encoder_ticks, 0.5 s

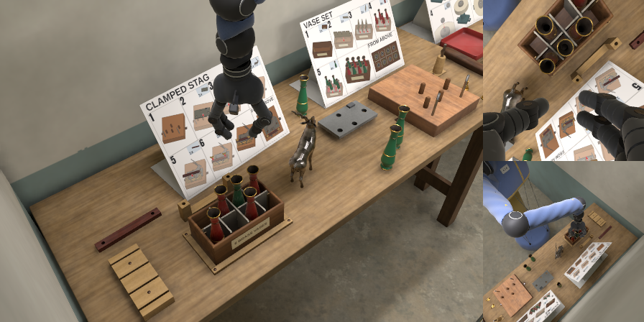R joints 103 23 -119 100 -69 1 140, 785 -99 1060, 9 -9 -99, 90 43 4, 38, tips 0 -31 177, 15 29 178, -15 29 178. Torso joints 890. Base. Camera 280 539 1748, 45 -56 -70, -81 -58 -5
3217,2304,695,3183,1267,2062,3645,38,0,-31,177,15,29,178,-15,29,178,890,0,0,2048

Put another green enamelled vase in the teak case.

3269,2428,624,3216,1325,1993,3368,38,0,-31,177,15,30,178,-15,30,178,889,0,0,2048
